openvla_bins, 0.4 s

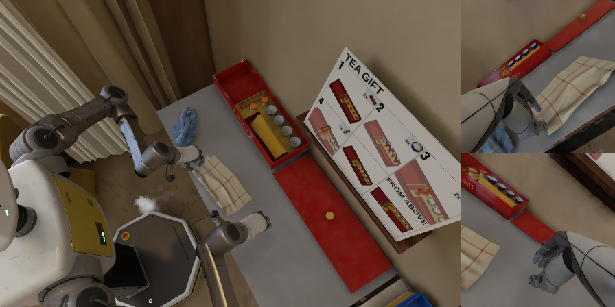R 82 258 1035, 6 39 92, 87 -47 14, 24, tips 15 31 134, 25 71 135, 6 71 135, -12 71 132. L -145 52 1191, 3 41 91, -88 45 -17, 12, tips 15 -31 134, 16 -70 135, 7 -47 80, -11 -43 71. Base. Camera 1169, -6 -39 -92

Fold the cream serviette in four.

128 128 128 128 128 128 60 128 128 128 128 128 128 128 128 128 128 128 128 142 133 122 131 147 168 49 127 132 128 128 124 129 128 128 128 128 128 128 128 128 128
